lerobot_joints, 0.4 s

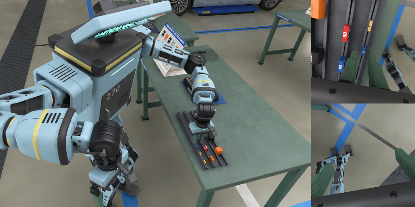R joints -2 114 20 114 112 -83 30, 372 -425 332, 0 0 -100, 0 -100 0, 110. L joints 88 25 -94 87 76 -78 17, 487 111 70, 0 0 -100, -73 -68 0, 19. Torso joints 491. Base. Camera 633 -694 952, -34 69 -64, 88 47 4
{"right_j1.pos": -1.7, "right_j2.pos": 113.7, "right_j3.pos": 19.9, "right_j4.pos": 113.7, "right_j5.pos": 112.0, "right_j6.pos": -83.5, "right_j7.pos": 29.7, "right_grip.pos": 100, "left_j1.pos": 88.0, "left_j2.pos": 25.2, "left_j3.pos": -94.1, "left_j4.pos": 86.9, "left_j5.pos": 76.2, "left_j6.pos": -78.4, "left_j7.pos": 16.8, "left_grip.pos": 17, "t1.pos": 491.3, "forward.pos": 0.0, "left.pos": 0.0, "turn_left.pos": 0.0}

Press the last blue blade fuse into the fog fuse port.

{"right_j1.pos": -1.7, "right_j2.pos": 113.7, "right_j3.pos": 19.9, "right_j4.pos": 113.7, "right_j5.pos": 112.0, "right_j6.pos": -83.5, "right_j7.pos": 29.7, "right_grip.pos": 100, "left_j1.pos": 85.9, "left_j2.pos": 24.0, "left_j3.pos": -96.3, "left_j4.pos": 83.8, "left_j5.pos": 74.8, "left_j6.pos": -74.9, "left_j7.pos": 15.9, "left_grip.pos": 17, "t1.pos": 491.2, "forward.pos": -0.1, "left.pos": -0.1, "turn_left.pos": 0.0}
